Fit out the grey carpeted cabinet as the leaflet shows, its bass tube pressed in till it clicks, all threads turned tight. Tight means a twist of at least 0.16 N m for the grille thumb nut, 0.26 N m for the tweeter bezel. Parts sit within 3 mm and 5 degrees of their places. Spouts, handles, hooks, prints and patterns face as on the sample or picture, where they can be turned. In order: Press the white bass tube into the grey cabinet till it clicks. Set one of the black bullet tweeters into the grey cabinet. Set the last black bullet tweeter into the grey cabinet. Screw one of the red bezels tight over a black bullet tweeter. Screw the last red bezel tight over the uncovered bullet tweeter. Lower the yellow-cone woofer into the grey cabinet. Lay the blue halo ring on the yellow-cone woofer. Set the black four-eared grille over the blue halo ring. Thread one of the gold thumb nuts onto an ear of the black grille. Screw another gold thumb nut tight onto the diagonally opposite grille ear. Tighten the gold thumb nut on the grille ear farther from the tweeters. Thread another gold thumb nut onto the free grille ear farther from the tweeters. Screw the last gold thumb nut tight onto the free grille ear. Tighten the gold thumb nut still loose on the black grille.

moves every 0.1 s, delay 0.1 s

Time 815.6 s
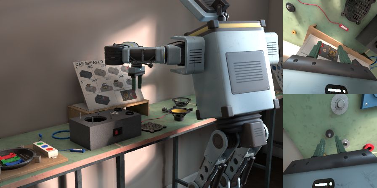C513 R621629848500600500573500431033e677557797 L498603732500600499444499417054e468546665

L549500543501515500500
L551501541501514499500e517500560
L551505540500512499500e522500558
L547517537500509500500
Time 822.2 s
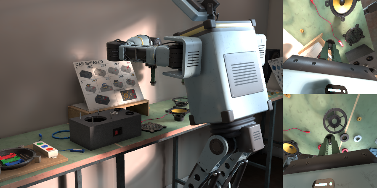C513 R563604792500600500538500593012e640545785 L513591723499600500493500400012e466542662

B485537542
B485537542
B485537542
B485536541
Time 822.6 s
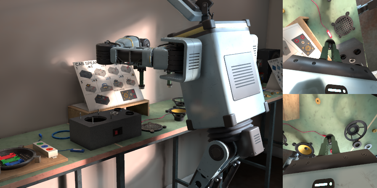C513 R535604769500600500524500597012e615545775 L495591694500600500507500400012e458542630

B486534539
B487533537
B489530534
B490527530
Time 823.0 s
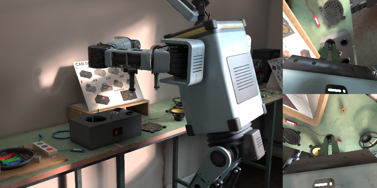C513 R518604751500600500515499599012e595545763 L485591672500600500517501401012e455542602

B491523527
B492520522
B494516518
B496512513
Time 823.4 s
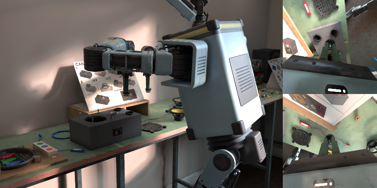C513 R507604737500600501508499600012e583545754 L480591656499600500523501403012e454542584

B497507508
hold
hold
hold
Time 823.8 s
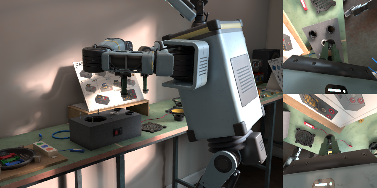C513 R505604734500600500507500600012e580545752 L479591653499600500525500403012e454542580

hold
hold
hold
hold
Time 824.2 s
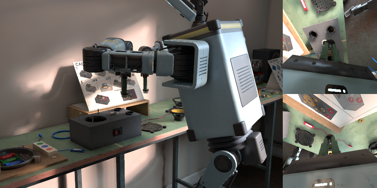C513 R505604734500600500507500600012e580545752 L479591653499600500525500403012e454542580

hold
L506507503
L513515505
L516527507500498500500
L514533507500496500500
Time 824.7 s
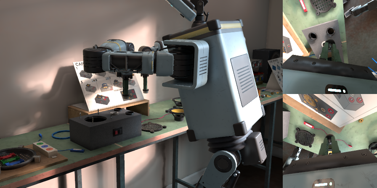C513 R505604734500600500507500600012e580545752 L482596654499600500525500403012e455545583

L509531504
L503524501
L501513499
hold
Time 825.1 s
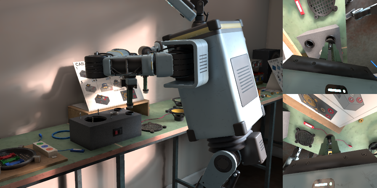C513 R505604734500600500507500600012e580545752 L485608656499600500528500404012e455551585

hold
L500500500500500499500
hold
hold
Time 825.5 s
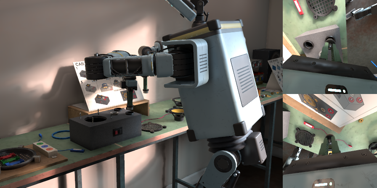C513 R505604734500600500507500600012e580545752 L486608656500600500528500404012e455551585

hold
L499504499500499500500
L499509498
L499512499500499500500
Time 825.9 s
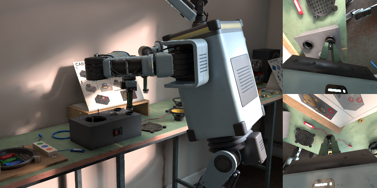C513 R505604734500600500507500600012e580545752 L485610655500600500529500404012e455552584

L499512500
L500512500
L501512500
L500510500
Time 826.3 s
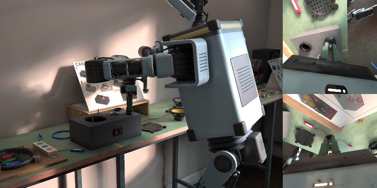C513 R505604734500600500507500600012e580545752 L485615655500600500530500405012e456555584

L500509500
L500505500
hold
hold
R494498490500497500500 L500501500500500501529
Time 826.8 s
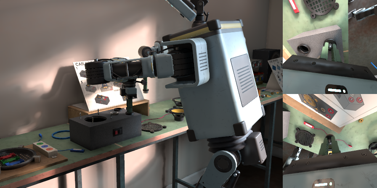C513 R505604734500600500507500600012e580545752 L485617655500600500530500404012e456556584

R487496478500494500500
R478494463500490500500 L500501500500500500500
R472492452500488500500 L500499499
R468491445500487500500 L500488499
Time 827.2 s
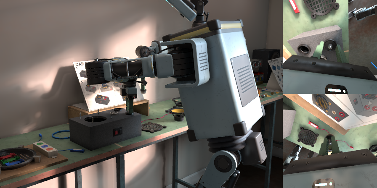C513 R498603722500600500496500600012e569544748 L485617655500600500530500405041e456556585

R467491443500488500500 L502475498500501500500
R467490442499489500500e453493469 L515467492500506500500
R467491443499491500500 L530467483500513500500
R467492443500493501500 L543483476500518500500e499489500
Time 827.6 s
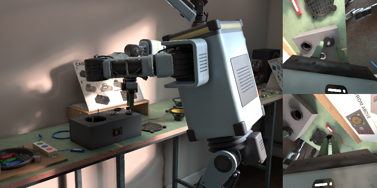C513 R484599698501600500479500598012e549542735 L489607653500600500524500403041e455550584

R467496443500494501500 L547502473500520500500e501499504
R471509451 L535517480500515500500
R478523462499498500500 L517522490500508500500
R488529480 L506515497
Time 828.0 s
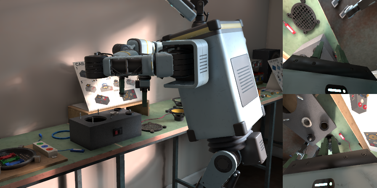C513 R472600676500600500472500596012e534544718 L505608643499600500500500400041e455552585

R496527493
R500516501
hold
L500500500
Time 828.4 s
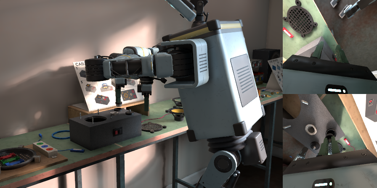C513 R469609672500600500471500596012e533548717 L506611643499600500499500400041e456553585

R500500500
R500500500
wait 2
R498504501500503500500
R496508502501505500500
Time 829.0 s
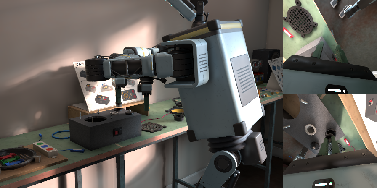C513 R469609672500600500472500596012e533549716 L506611643499600500499500400041e456553585

R497511501
R499512500500501500500
R500512500
R500511500
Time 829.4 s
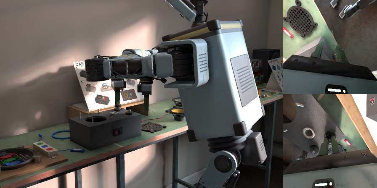C513 R468614673500600500476500597012e533551715 L506611643499600500499500400041e456553585

R500510500
R500509500
R500505500
hold
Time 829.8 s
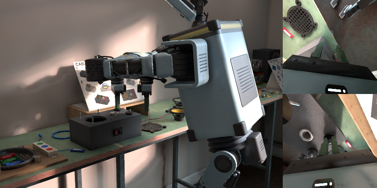C513 R468618673500600500476500597012e533553715 L506611643499600500499500400041e456553585

hold
R500501500500500500540
R500500500500500500540
R500500500500500500540
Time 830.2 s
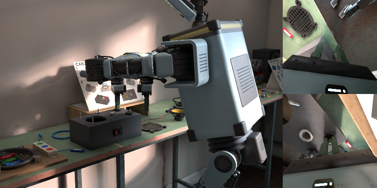C513 R468618673500600500476500597027e533553715 L506611643499600500499500400041e456553585

R500498500500500500540
R500488500500500500535 L500500500500501500500
R502476502500499500500
R511468514
